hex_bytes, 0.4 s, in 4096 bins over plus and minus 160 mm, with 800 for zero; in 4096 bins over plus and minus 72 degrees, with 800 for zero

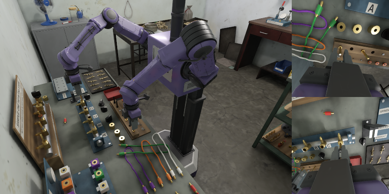R -377 565 787, 0 100 0, -49 1 87, 11. L -68 636 604, 1 100 1, -49 0 87, 22. Base. Camera 1548, -1 61 79, 100 1 0

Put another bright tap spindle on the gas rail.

808805831800800800FF08017FA822800800800C41800800800
